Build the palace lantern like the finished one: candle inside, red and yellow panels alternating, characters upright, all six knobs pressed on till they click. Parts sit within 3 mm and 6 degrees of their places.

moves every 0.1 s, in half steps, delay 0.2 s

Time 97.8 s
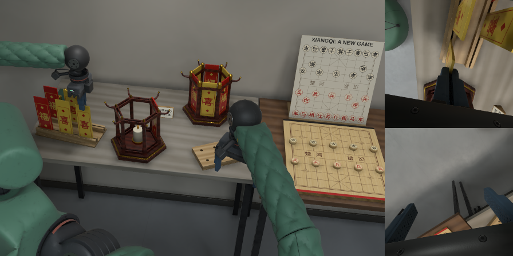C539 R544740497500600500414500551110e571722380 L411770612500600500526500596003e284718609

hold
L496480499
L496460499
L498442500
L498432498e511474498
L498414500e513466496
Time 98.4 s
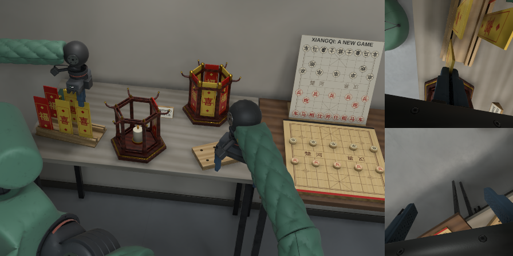C539 R544740497500600500414500551110e571722380 L410765612500600500526500596003e284717608

L498400498e515464497
L498392498e517460495
L500394498e521460496
L511394498500494500500e531458499
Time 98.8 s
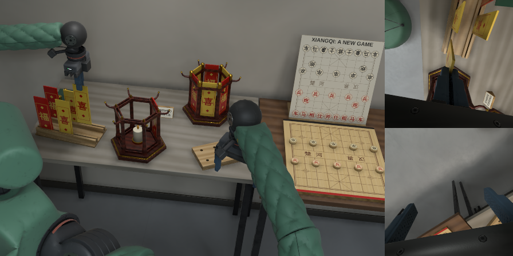C539 R544740497500600500414500551110e571722380 L411745612500600500526500596003e285710607

L523400496500486500500e542452501
L542422491500476500500e556448504
L559442486500468500500e568450506
L566466485500466500500e572456507
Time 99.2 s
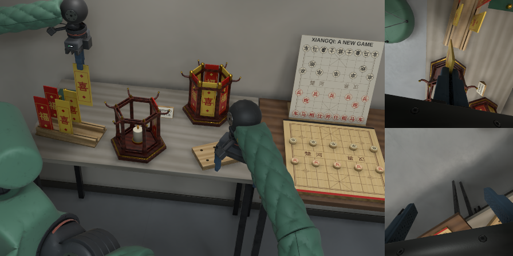C539 R544740497500600500414500551110e571722380 L415723611500600500519500598003e291700606

L566482485500464500500
L565490487500464498500
L566494485500464498500
L564494485500464500500e569470502
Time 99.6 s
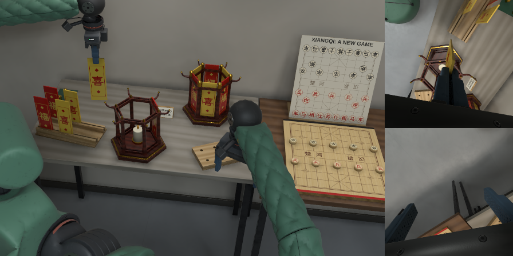C539 R544740497500600500414500551110e571722380 L430717608499600500492500600003e305689606

L566492485502464500500e571466498
L568492485502464498500e571470498
L565494487500464498500e571476498
L563494487500466498500e572478496
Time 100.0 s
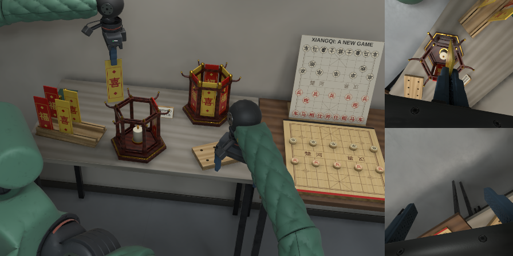C539 R544740497500600500414500551110e571722380 L445716605499600500465500594003e319682606

L566494485500464500500e576476493
L566498485500464500500e577478491
L566502485500464498500e574482493
L563516487500464498500e572488494
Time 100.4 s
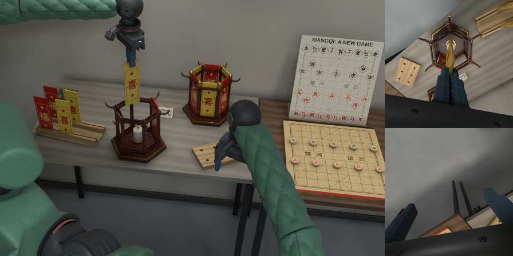C539 R544740497500600500414500551110e571722380 L461715602499600500440500580003e333676604

L557532488500468500500e567498498
L536540492500480500500e548508504
L513536496e525514508
L498520498500498498500
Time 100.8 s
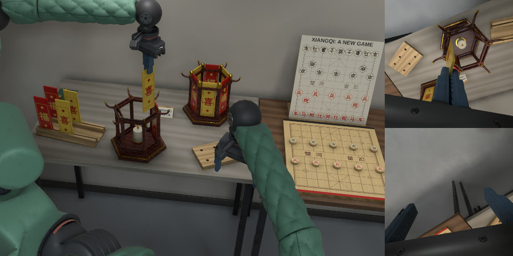C539 R544740497500600500414500551110e571722380 L475721600499600500422499563003e347672602

L496506499
L496498499
hold
hold
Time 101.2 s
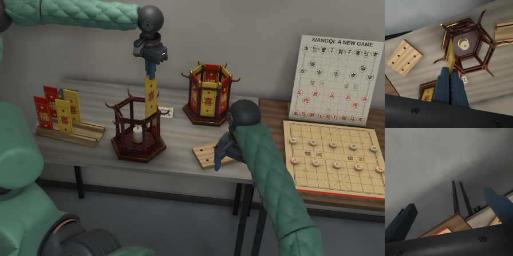C539 R543740497500600500414500551110e571722380 L475725600500600500421500561003e348673603

hold
hold
hold
hold
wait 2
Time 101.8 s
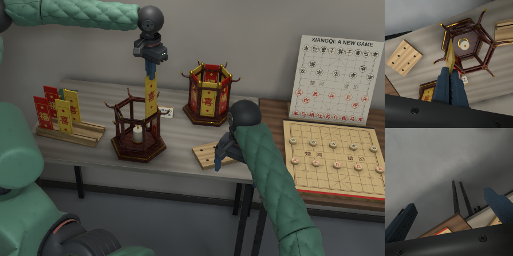C539 R544740497500600500414500551110e571722380 L475725600500600500421500561003e348674603

L494504497
L494512497
L496516499
L498514500
L496508497
L496500497
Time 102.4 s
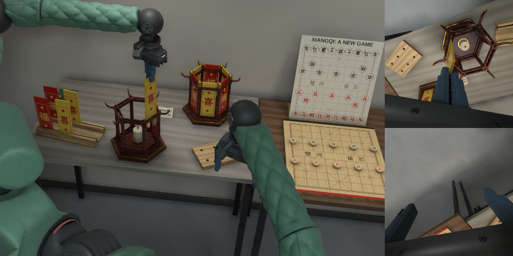C539 R544740497500600500414500551110e571722380 L475728599500600500421500561003e348675604

hold
hold
L498516500
L498540500e512518510
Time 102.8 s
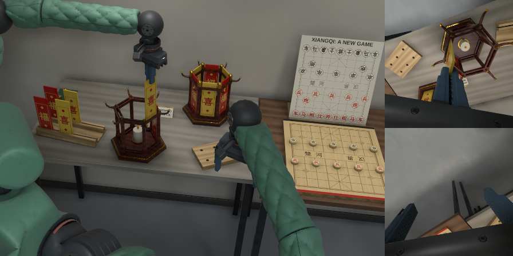C539 R544740497500600500414500551110e571722380 L475729599500600500421500561003e348675604

L496568501e513526517
L496588499e514538523
L496600499e518544525
L498596500e519542522
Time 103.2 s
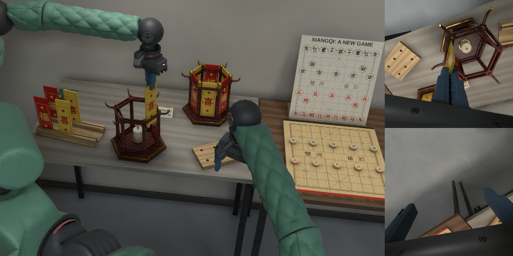C539 R544740497500600500414500551110e571722380 L475738599500600500421500561003e348678606

L498578500e519536518
L496556497e518532515
L496536499e514522511
L496526499
